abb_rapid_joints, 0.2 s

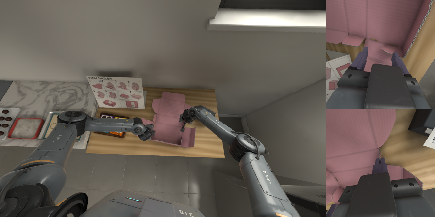R joints 50 16 -89 59 -52 -31 121, 489 -104 74, 13 0 -99, 1 -100 0, 2. L joints 46 35 -101 97 -39 -51 41, 354 138 92, 27 0 -96, -96 0 -27, 71. Torso joints 727. Base. Head 12 69. Camera 215 12 975, 36 8 -93, 21 -98 0
T_ROB_R: MoveAbsJ [49.7,15.7,-88.8,58.7,-52.2,-31.0,121.2], vmax, fine, tool0;
T_ROB_R: g_MoveTo 2.0;
T_ROB_L: MoveAbsJ [45.7,34.9,-101.1,97.1,-38.5,-50.9,41.4], vmax, fine, tool0;
T_ROB_L: g_MoveTo 71.0;
Set_torso [727.3];
Set_base [0.0,0.0,0.0];
Set_head [11.9,68.7];

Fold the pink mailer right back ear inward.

T_ROB_R: MoveAbsJ [48.5,23.5,-96.6,75.5,-36.2,-43.0,122.6], vmax, fine, tool0;
T_ROB_R: g_MoveTo 2.9;
T_ROB_L: MoveAbsJ [45.4,34.6,-102.6,96.6,-35.3,-51.9,40.0], vmax, fine, tool0;
T_ROB_L: g_MoveTo 71.7;
Set_torso [725.0];
Set_base [-0.1,0.1,0.0];
Set_head [12.1,68.7];
